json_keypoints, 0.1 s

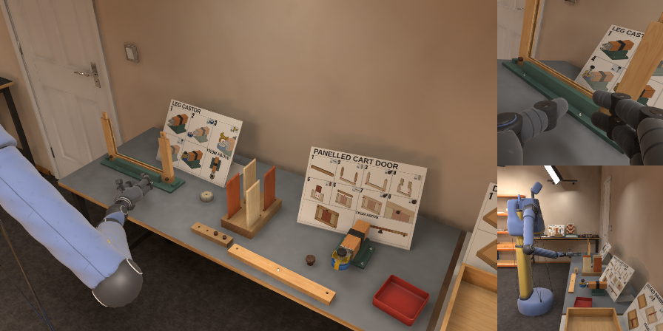R 672 -113 94, 85 51 -14, 53 -81 26, 30, tips 0 -27 177, 15 25 178, -15 25 178. Base. Camera -260 -1311 1101, 69 48 -54, 56 -83 -2
{"arm": {"points": [569.8, -173.6, 110.6, 658.5, -92.3, 87.1, 684.9, -132.7, 100.0], "thumb": [0.0, -27.3, 176.7], "index": [15.2, 25.0, 178.1], "middle": [-15.2, 25.3, 178.2]}, "base": [0.0, 0.0, 0.000]}

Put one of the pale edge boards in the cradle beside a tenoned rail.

{"arm": {"points": [569.6, -181.6, 113.6, 656.7, -99.2, 88.2, 683.9, -138.4, 103.8], "thumb": [0.0, -27.2, 176.8], "index": [15.2, 25.4, 178.2], "middle": [-15.2, 25.2, 178.3]}, "base": [-0.1, -0.1, 0.000]}
